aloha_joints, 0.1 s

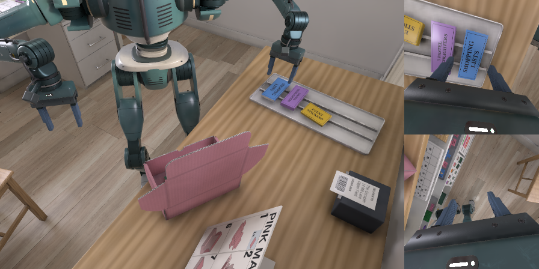R joints 68 68 -66 130 76 -92 59, 386 -259 160, 21 1 -98, 2 -100 0, 70. L joints 99 132 -109 129 83 -78 -50, 176 480 85, 10 -10 -99, -74 -68 0, 78. Torso joints 390. Base. Camera 1003 36 744, -65 11 -75, 17 99 0
[1.721, 2.310, -1.911, 2.243, 1.457, -1.361, -0.881, 0.71, 1.186, 1.181, -1.148, 2.268, 1.324, -1.601, 1.022, 0.64, 0.390, 0.000, 0.000, 0.000]

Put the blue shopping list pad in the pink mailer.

[1.719, 2.303, -1.946, 2.235, 1.438, -1.330, -0.880, 0.71, 1.187, 1.180, -1.148, 2.267, 1.325, -1.601, 1.022, 0.63, 0.390, 0.000, 0.000, 0.000]
